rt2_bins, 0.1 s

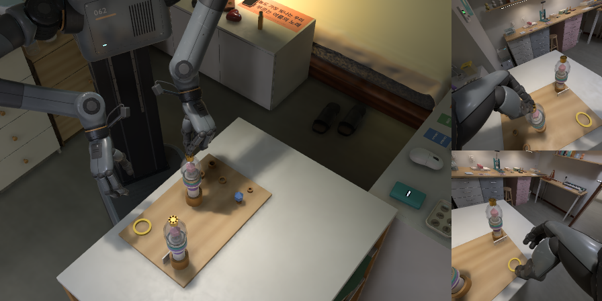R 503 -172 193, 21 36 -91, 80 -59 -6, 50, tips 17 13 123, 27 80 125, 6 80 124, -13 40 66. L 521 17 241, 8 -35 -93, -93 -36 6, 0, tips 16 -39 124, 24 -48 124, 6 -44 70, -13 -41 62. Camera 1372 -288 1279, -59 28 -76, 45 90 -1

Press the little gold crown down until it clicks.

0 128 126 128 128 128 128 121 128 128 128 128 128 128 128 128 128 128 128 128 128 128 126 128 128 128 255 128 128 128 128 128 128 128 128 129 128 129 129
